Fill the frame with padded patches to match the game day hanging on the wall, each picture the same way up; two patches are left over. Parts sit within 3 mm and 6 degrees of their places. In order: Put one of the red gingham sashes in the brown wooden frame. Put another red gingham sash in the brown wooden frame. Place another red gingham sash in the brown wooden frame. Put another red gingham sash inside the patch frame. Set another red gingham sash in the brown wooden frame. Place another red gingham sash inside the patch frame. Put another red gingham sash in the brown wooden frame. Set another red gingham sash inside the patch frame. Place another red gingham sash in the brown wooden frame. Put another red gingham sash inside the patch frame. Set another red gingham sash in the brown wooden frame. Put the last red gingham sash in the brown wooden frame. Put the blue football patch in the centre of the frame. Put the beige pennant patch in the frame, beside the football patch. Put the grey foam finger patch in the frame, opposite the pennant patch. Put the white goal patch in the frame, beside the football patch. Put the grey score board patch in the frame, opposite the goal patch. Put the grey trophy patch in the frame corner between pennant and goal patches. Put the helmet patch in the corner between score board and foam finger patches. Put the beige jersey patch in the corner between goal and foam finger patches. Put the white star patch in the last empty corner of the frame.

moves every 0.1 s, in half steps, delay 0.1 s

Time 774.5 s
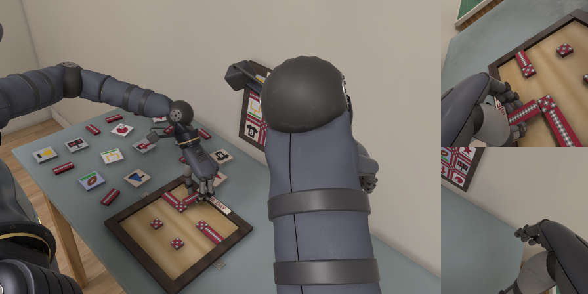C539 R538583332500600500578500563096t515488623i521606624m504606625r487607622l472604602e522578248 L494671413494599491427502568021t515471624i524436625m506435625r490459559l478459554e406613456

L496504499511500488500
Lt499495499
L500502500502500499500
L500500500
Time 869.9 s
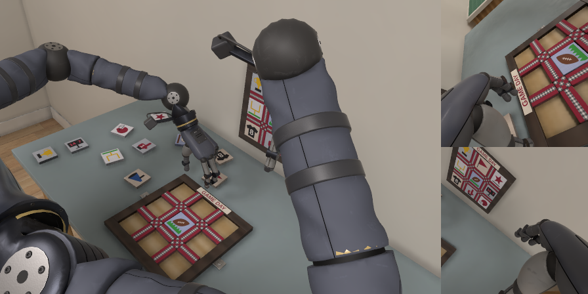C539 R534584359500600500564500577096t515488623i521606624m504606625r487607622l472604602e535578274 L497663427500600499424500565070t515495624i524409626m506411625r490460565l478461559e402598451

L551514547t500501500
L530516530
L513512513502498500500
hold
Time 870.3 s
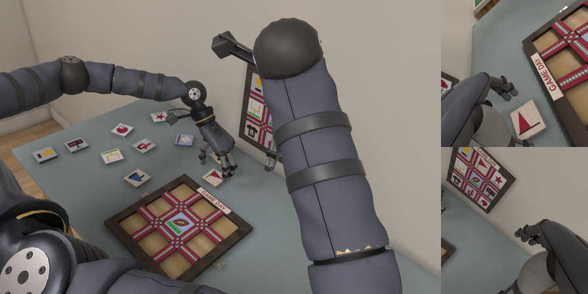C539 R534583359500600500564500577096t515488623i521606624m504606625r487607622l472604602e535578274 L507666436500600500423500564072t515497624i524410625m506410625r490460566l478461560e413604445

hold
hold
hold
L502516500500500498500t500496500i500505500m500504500
L502532500t500495500m500505500
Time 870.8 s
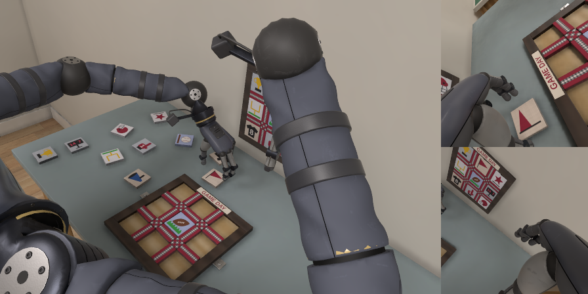C539 R534583359500600500564500577096t515488623i521606624m504606625r487607622l472604602e535578274 L507666436499600500422499563072t515497624i524410625m506410625r490460566l478461560e414604444

L500536498t500495500i500505500m500505500
L500526500t500495500i500505500m500505500e505510495
L500514500t500495500i500505500m500505500e503502497
L500506500i500505500m500505500
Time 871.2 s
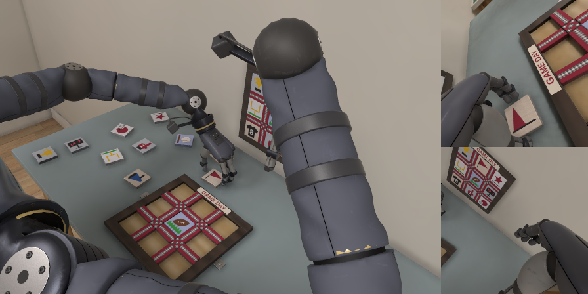C539 R534583359500600500564500577096t515488623i521606624m504606625r487607622l472604602e535578274 L508673436500600500422500563061t515491624i524416625m506415625r490460566l478461560e415608443

Lt500496500i500505500m500505500
Lt500496500i500505500m500505500
Lt500498500i500501500m500501500
Lt500495500m500501499r500500498l501500498
L498498500r500500497
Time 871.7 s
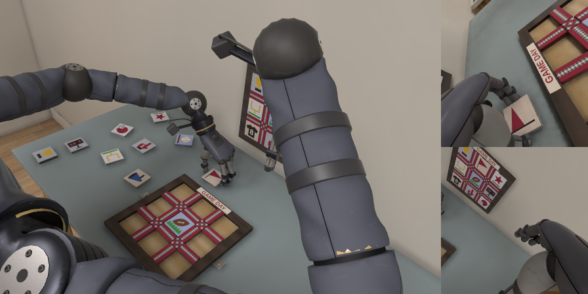C539 R534584359500600500564500577096t515488623i521606624m504606625r487607622l472604602e535578273 L508674436500600500422500563053t515489624i524421625m506421626r490460566l478461560e415608443

L499482498i500502500m500502500l501500497
L498466491m500503500r500500497
L493456468498502500500
L486460439498504500500r500499498l500499498
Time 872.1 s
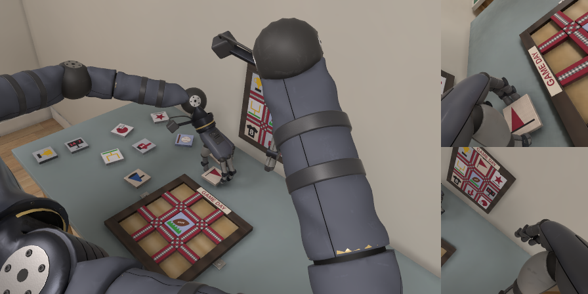C539 R534584359500600500564500577096t515488623i521606624m504606625r487607622l472604602e535578273 L507670435500600500422500563053t515488625i524420625m506420626r490460563l479461557e414606444

L480474411500508500500e483466512
L476492395500510500500e490470508
L477504398500508502500e500480502
L481512415500506502500e507492497
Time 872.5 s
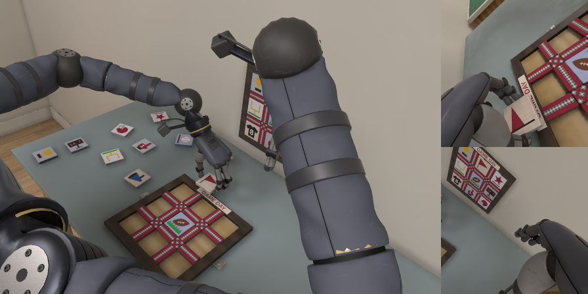C539 R534583359500600500564500577096t515488623i521606624m504606625r487607622l472604602e535578273 L503665418501600500426500567053t515488625i524420625m506420626r490459561l479460555e411599447

L489518444e507500496
L493518468500504500500e507504496
L495514486
hold
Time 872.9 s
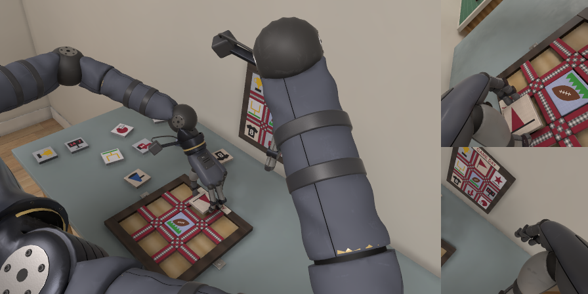C539 R534583359500600500564500577096t515488623i521606624m504606625r487607622l472604602e535578273 L501667406500600500428500569053t515488625i524420625m506420626r490459561l479460555e412598446

L500500500498500500500
hold
hold
L500500502
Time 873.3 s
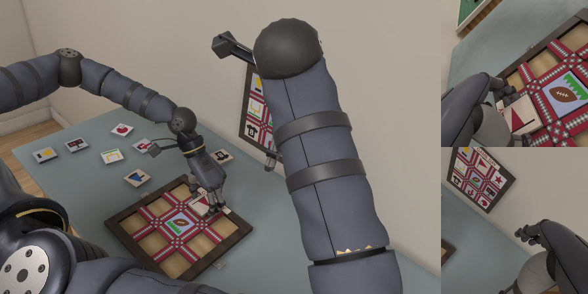C539 R534584359500600500564500577096t515488623i521606624m504606625r487607622l472604602e535578273 L500669404500600500428500570053t515488625i524420625m506420626r490459561l479460555e412599446

L500502502500498500500
L498504501
L498504500
L500504500
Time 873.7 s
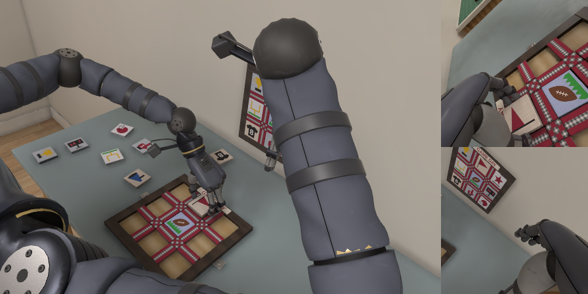C539 R534583359500600500564500577096t515488623i521606624m504606625r487607622l472604602e535578273 L500669405500600500428500569053t515488625i524420625m506420626r490459561l479460555e412599446

hold
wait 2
Lt501498500i500501500m500501500
L498500500500500498500t501500500i500501500m500501500
Lt500502500i500498500m500498500
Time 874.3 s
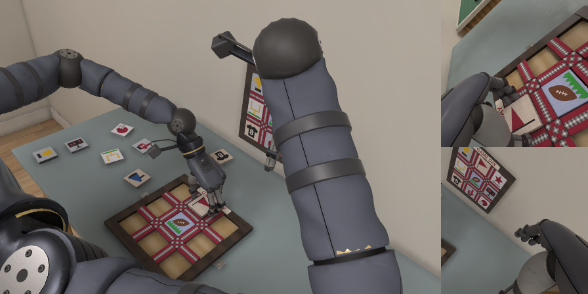C539 R534583359500600500564500577096t515488623i521606624m504606625r487607622l472604602e535578273 L500670405500600500428500569053t515488625i524420625m506420626r490459561l479460555e412600446

L500498500500500500500t499503500i500497500m500497500
L500494500t499504500i500495500m500495500
L500488500t500507500i500492500m500491500r500500501l500500501
L500480500i500493500r500500502l500500502
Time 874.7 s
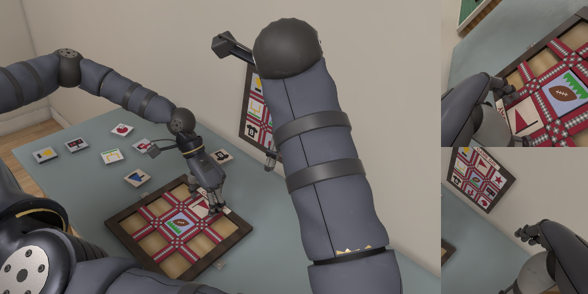C539 R534583359500600500564500577096t515488623i521606624m504606625r487607622l472604602e535578273 L500669405500600500428500569061t515492625i524416626m506416626r490459561l479460555e412599446

L500476500r500501503
L500484500r500501503l500500502
L500494500r500500502
Lr500500502l500500501
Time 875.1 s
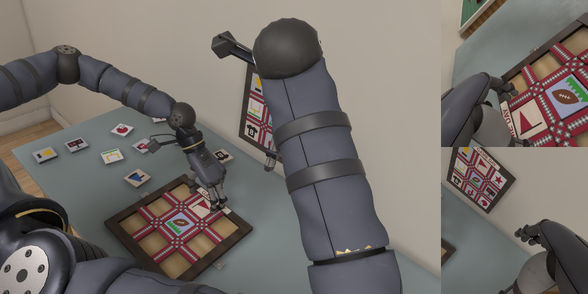C539 R534583359500600500564500577096t515488623i521606624m504606625r487607622l472604602e535578273 L500665405500600500428500569072t515497625i524410626m506410626r490460565l478460558e411597446

Ll500501501
L498498501
L491488510500492500500
L482478524500482500500l501500501
L462482548500466500500e449450523
L442490571500448500500e430438527
